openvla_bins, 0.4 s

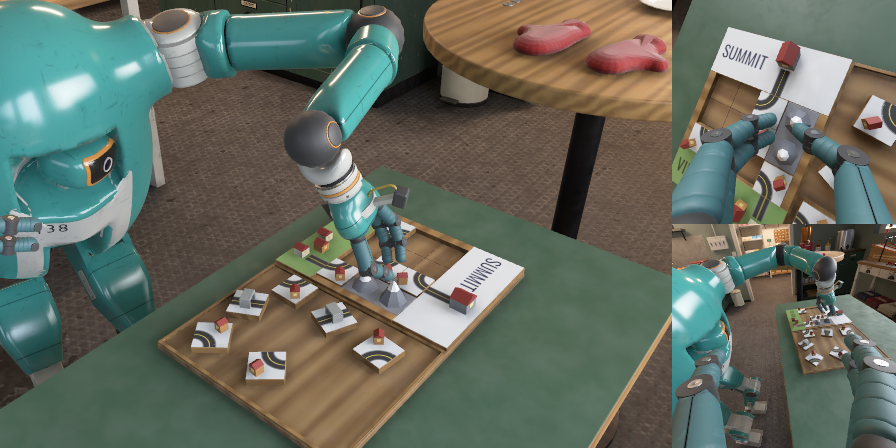R -373 -20 755, 65 -9 75, 71 43 -56, 126, tips 0 -75 146, 12 74 147, -12 74 147. L 76 56 1000, 45 70 56, -31 71 -64, 17, tips 0 18 145, 12 -16 146, -12 -17 147. Base. Camera 679, 1 -83 -55

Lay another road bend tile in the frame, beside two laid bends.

128 128 128 128 128 128 255 128 128 128 128 128 128 128 128 128 118 173 74 122 145 135 38 128 129 128 128 128 128 128 128 128 128 128 128
